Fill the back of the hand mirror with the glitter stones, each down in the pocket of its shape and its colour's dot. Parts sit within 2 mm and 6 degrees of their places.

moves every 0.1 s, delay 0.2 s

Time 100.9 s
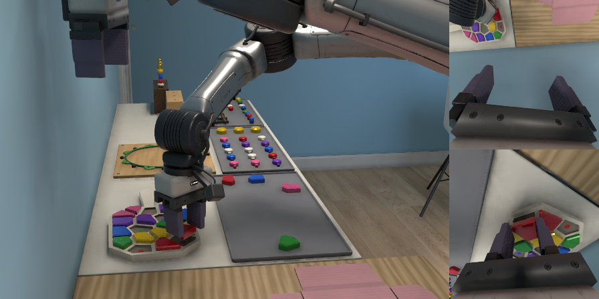C518 R485617496500600500429500429039e527541560 L460538460500600500486500401094e511503397

hold
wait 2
R500502500499500501500
R500505500
R500506500e499500498
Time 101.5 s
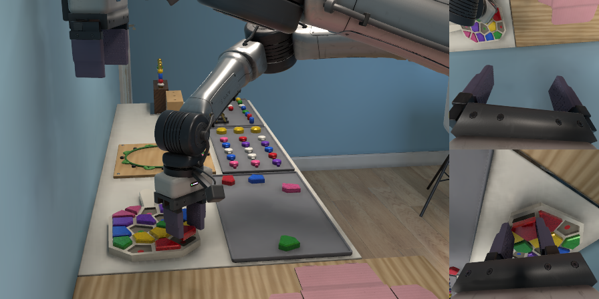C518 R485617496500600500429500429039e527542560 L460538460500600500486500401094e511503397

R500505500
R500503500
R500502500500500500510
R500502500500500500505
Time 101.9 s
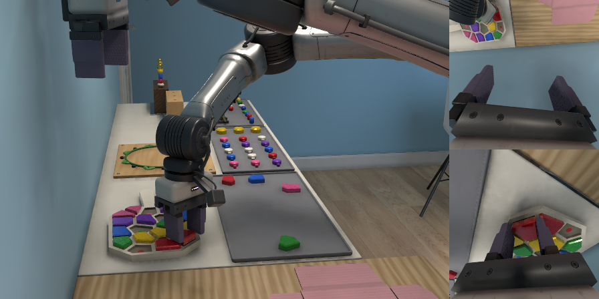C518 R485620496499600499429499429039e527542559 L460538460500600500486500401094e511504397

hold
hold
hold
hold
